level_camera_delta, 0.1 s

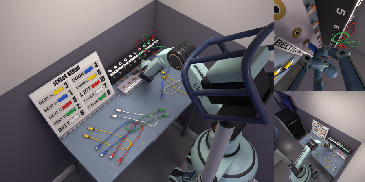R 79 1165 1093, 7 53 85, 14 -84 52, 12, tips 0 28 101, 3 1 139, -11 0 143. Base. Camera 1240, 0 80 60, 100 0 0

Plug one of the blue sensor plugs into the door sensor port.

R500512499499500500504t500500500i483494487m516496491
